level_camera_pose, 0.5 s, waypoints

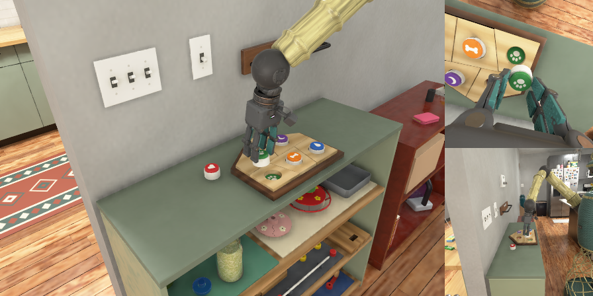R 72 477 769, -10 99 12, -78 -1 -62, 44. Base. Camera 582, -3 52 85, 100 5 0
R518619442490599512422499438044 B500500500

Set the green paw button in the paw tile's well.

R526625441492599510422500438040
